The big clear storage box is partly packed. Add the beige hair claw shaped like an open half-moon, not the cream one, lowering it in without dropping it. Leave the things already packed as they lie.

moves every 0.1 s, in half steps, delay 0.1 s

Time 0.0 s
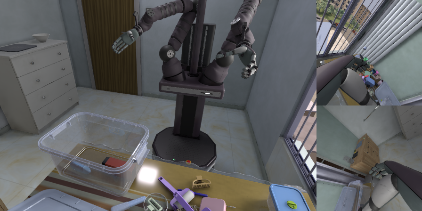C531 R449559518491528404411541520114t515476637i521609641m504609641r487610636l472611618e558514604 L573557432418524448444483581114t515524637i521391641m504391641r487390636l472389618e635501556

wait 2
Ri501500500r500488501l500497502
Ri502500500m501500500r501451491l498472508
Rm502500500r502429464l501433494
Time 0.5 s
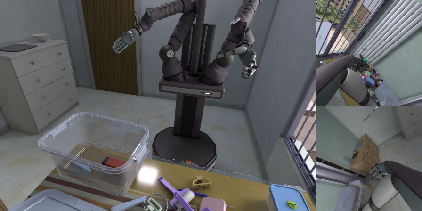C531 R449559518491528404411541520114t515476637i521609641m504609641r487608636l472611618e558514604 L573557432418524448444483581114t515524637i521391641m504391641r487390636l472389618e635501556

Ri502500500m502500500r504440438l505424460
Rr503471450l507454439
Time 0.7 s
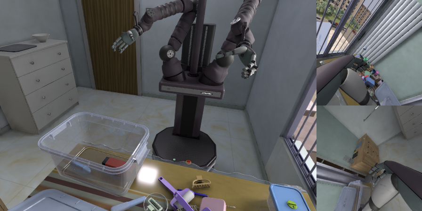C531 R449559518491528404411541520114t515475637i523609641m505609641r489561625l470578626e558514604 L573557432418524448444483581114t515524637i521391641m504391641r487390636l472389618e635501556

Rr502493476l504487453
Rr500499492l502502483
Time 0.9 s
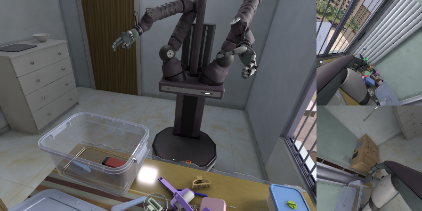C531 R449559518491528404411541520114t515475637i524609641m506609641r491532580l476529584e558514604 L573557432418524448444483581114t515524637i521391641m504391641r487390636l472389618e635501556

Rt500501500i500499500m500499500r500501494l501501494
R505504486500496500500t500511502i500488500m500488500
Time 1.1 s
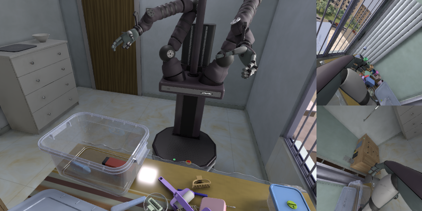C531 R449559518491528404411541520114t515475637i524609641m506609641r491531576l477531566e558514604 L573557432418524448444483581114t515524637i521391641m504391641r487390636l472389618e635501556

R517512465503490500500t500513502
R530524439504482502500t500515502i500489500m500488500r500500499
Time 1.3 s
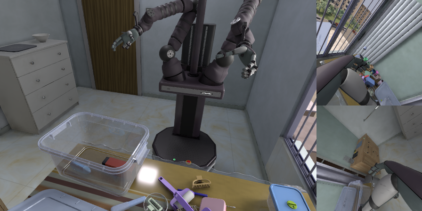C531 R449559518492528404411541520114t515477638i524606641m506606641r491532571l478531563e558514604 L573557432418524448444483581114t515524637i521391641m504391641r487390636l472389618e635501556

R540532416507472502500i500489500m500488500
R545536403508464504500i500488500m500488500
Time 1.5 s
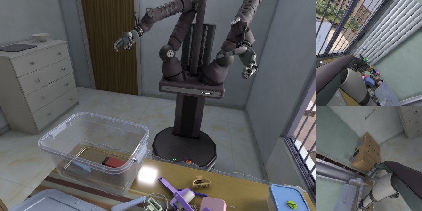C531 R452561513496529404410540516095t515487639i524597641m506597641r492533570l478531562e555513605 L573557432418524448444483581114t515524637i521391641m504391641r487390636l472389618e635501556

R548538396508456504500i500490500m500495500 L498498501
R546538397508454504500t500504498m500495500
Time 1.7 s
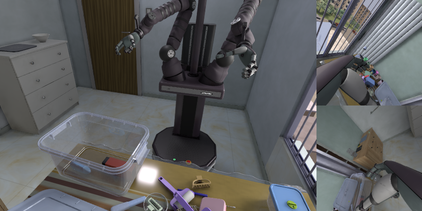C531 R456564505505531405408539508080t515494642i524589641m506589641r491532570l478531562e548510606 L573557432418524448444483581114t515524637i521391641m504391641r487390636l472389618e635501556

R546536400508452504500t500502500m500496500
R544534404508452507500t500516501i499491499m500489498r500500497l500501498
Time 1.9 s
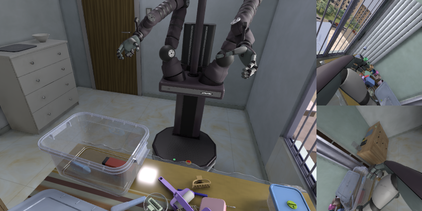C531 R461568496518534407408538496077t515494640i524585641m506587641r491532570l478531562e535506608 L573557432418524448444483581114t515524637i521391641m504391641r487390636l472389618e635501556

R543534407509452509500t500503500i500500499m500499500r500499500l499500500
R541532408507454510500i500502500r500500501l500500501
